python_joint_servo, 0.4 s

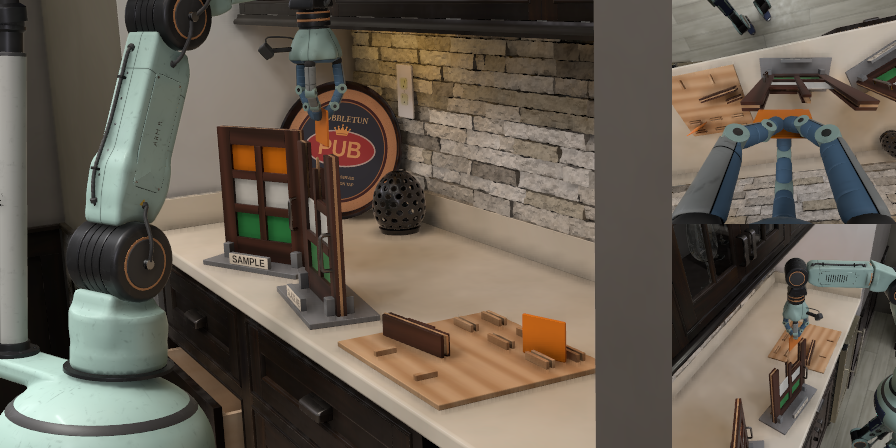R joints -1 9 70 0 94 -24, 458 9 374, 0 0 -100, 90 43 0, 3, tips 0 -9 146, 7 3 147, -10 6 147. Torso joints 283. Base. Camera -1045 -1320 615, 74 64 -22, 65 -76 -5
arm.servo_j([-0.022, 0.149, 1.224, -0.004, 1.640, -0.420])
arm.gripper.move(0.003)
arm.move_thumb(0.000, -0.009, 0.146)
arm.move_index(0.007, 0.003, 0.147)
arm.move_middle(-0.010, 0.006, 0.147)
torso.move(0.283)
base.move(0.000, 0.000, 0.000)

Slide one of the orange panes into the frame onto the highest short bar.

arm.servo_j([-0.021, 0.134, 1.311, -0.003, 1.568, -0.421])
arm.gripper.move(0.000)
arm.move_thumb(0.000, -0.007, 0.145)
arm.move_index(0.003, 0.002, 0.144)
arm.move_middle(-0.005, 0.003, 0.144)
